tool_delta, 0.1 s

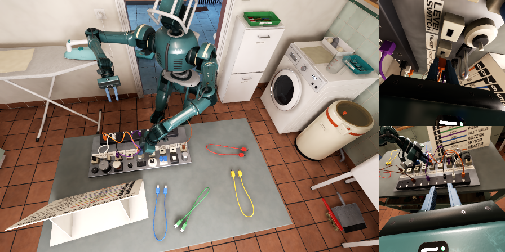R -378 771 698, 29 50 -82, -95 2 -32, 28. L -212 896 442, -56 82 -10, 18 0 -98, 17. Base. Camera 968, 5 82 57, 100 -6 0

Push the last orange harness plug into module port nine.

L497502501500500500483 B500500500
